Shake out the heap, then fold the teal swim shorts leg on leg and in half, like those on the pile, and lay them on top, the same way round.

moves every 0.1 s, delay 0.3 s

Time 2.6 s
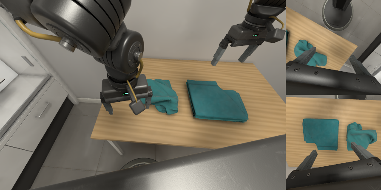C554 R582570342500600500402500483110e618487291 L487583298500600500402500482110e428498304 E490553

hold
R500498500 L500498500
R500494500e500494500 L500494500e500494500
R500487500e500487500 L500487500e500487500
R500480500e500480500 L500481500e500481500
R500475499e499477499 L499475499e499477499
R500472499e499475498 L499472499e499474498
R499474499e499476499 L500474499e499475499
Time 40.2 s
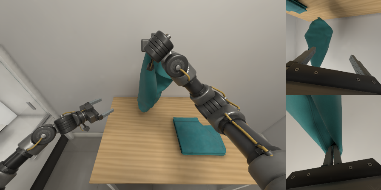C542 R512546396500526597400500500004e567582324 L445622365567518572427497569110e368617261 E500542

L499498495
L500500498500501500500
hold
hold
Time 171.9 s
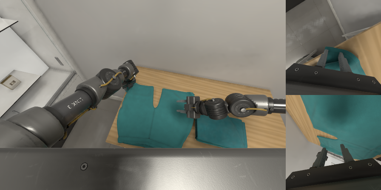C558 R551651326454577544500550413045e643573284 L469688384489598516583500555034e461590320 E500558

L499502500500500500500
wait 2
L499503499500500500494
hold
L499502499
hold
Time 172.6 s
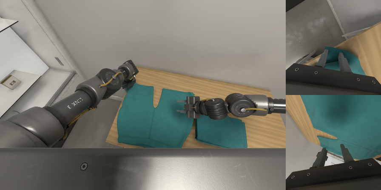C558 R551651326454577544500550413045e643573284 L469688384490598516583500555034e461590320 E500558

L499502500500500500495
hold
L499503499500500500495
hold
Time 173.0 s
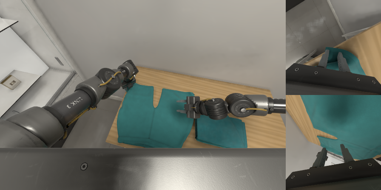C558 R551651326454577544500550413045e643573284 L469688384490598516583500555028e461590320 E500558

L499502499500500500494
hold
L499503499500500500496
hold
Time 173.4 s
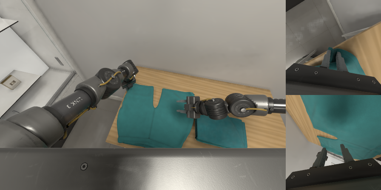C558 R551651326454577544500550413045e643573284 L469688384490598516583499555019e461590320 E500558

L499503499499500501497
L499502499
hold
L499503499
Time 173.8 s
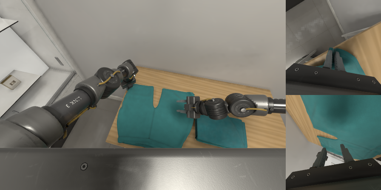C558 R551651326454577544500550413045e643573284 L469688384490598517583499555009e460589320 E500558

hold
L499502499500500500490
hold
hold
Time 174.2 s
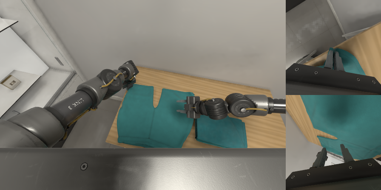C558 R551651326454577544500550413045e642573284 L469688384489598516583500555006e462590319 E500558

hold
L499503499
hold
L499502499
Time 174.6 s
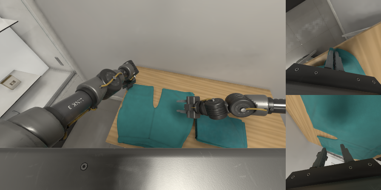C558 R551651326454577544500550413045e643573284 L469688384489598516583500555004e461590319 E500558

L499502499500500500500
hold
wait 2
L499501500502501500500e492498504
L498498501503502500500e483495508
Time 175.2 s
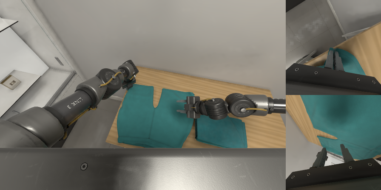C558 R551651326454577544500550413045e643573284 L469688384490598516583500555004e461590320 E500558

L498498499502503500500e473497509
L498497499502504500500e464502508
L496491504503505501500e460505506
L496487509505507501500e462505504
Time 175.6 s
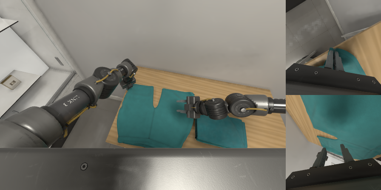C558 R551651326454577544500550413045e642573284 L469688384490598519584498554004e458589321 E500558

L498489510507510502500e469503502
L501493509508512502500
L502495508507513501500
L501495507507513501500
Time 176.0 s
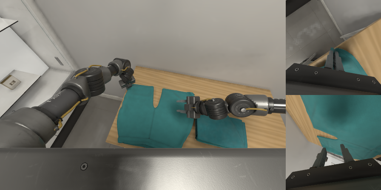C558 R551651326454577544500550413045e643573284 L468685385490597523587498548004e444590324 E500558

L501494507507513501500
L501494507507513501500
L501494508507513502500
L502495507507513502500
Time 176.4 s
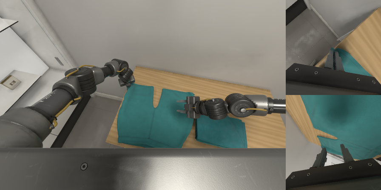C558 R551652326454577544500550413045e642573284 L468683389492594534594496533004e435590324 E500558

L502495507507513501500
L503494505507513501500
L504492504507513501500
L506492503507512501500
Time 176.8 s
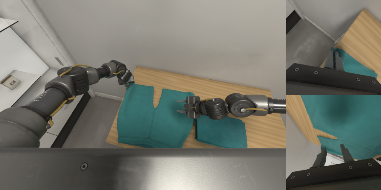C558 R551652326454577544500550413045e643573284 L468680392497590544599496515004e428589324 E500558

L506492504507512500500
L506492504507512500500
L505492504507513501500
L506492503506513501500
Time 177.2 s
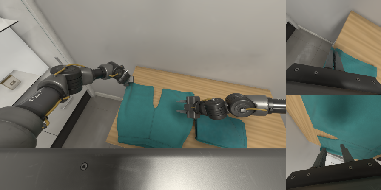C558 R551652326454577544500550413045e643573284 L470678393504586552600497498004e422588325 E500558

L505493503506511501500
L503495502
L502498500502503500500
hold
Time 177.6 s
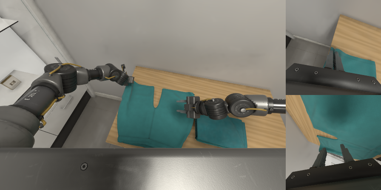C558 R551652326454577544500550413045e643573284 L472675395512581558598499481004e418586325 E500558

L500500500
hold
hold
L502500500 B500500501
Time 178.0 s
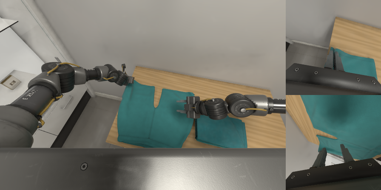C558 R551652326454577544500550413045e643573284 L473673395515579560597500475004e416585325 E500558

R499500500 L503500501 B500500504
R497500501500499500500 L505500501500501500500 B500500508
R495500503 L506500501 B500500511
R493499504500498500500 L509500501500502500500 B500500514
R493500503 L512500502500502500500 B500500517
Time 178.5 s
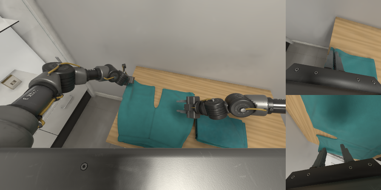C558 R551652326454577544500550413045e643573283 L474673396515579560597500475004e417585325 E500558

R494500503500498500500 L516500502500503500500 B500500520
R495500502 L519500502500503500500 B500500521
R496499502500499500500 L523500502500504500500 B500500522
R497499501 L525499502500504500500 B500500523
